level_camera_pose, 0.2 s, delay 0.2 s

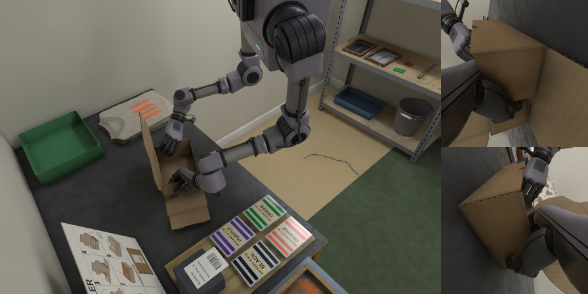R -286 939 933, -57 76 -31, 27 -19 -95, 22, tips 13 31 123, 22 68 125, 5 67 126, -12 65 122, -31 63 109. L -230 951 728, -77 62 -17, 18 -4 -98, 0, tips 16 -44 122, 21 -57 126, 5 -53 125, -11 -50 122, -28 -48 109. Base. Camera 978, -4 70 71, 100 6 0
R428735483443576469527481405022t500500500i500500500m500500500r500500500l500500500 L442738432423562483518496402000t500500500i500500500m500500500r500500500l500500500 B500500500

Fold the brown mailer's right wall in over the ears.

R429735483443576469527481405035t502492501i500505500m500504500r500506500l498507500 L443739432422560484518497402000t504472485i498523489m500510495r500505498l500502499
